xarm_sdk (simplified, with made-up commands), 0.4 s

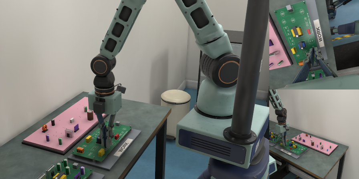R 344 193 44, 0 0 -100, -99 -15 0, 5. Base. Camera -236 931 630, 49 -78 -39, -85 -53 0
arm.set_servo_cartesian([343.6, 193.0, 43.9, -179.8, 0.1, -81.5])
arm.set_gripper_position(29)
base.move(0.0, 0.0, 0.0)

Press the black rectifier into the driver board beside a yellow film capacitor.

arm.set_servo_cartesian([344.8, 192.4, 37.5, -179.8, 0.1, -81.5])
arm.set_gripper_position(0)
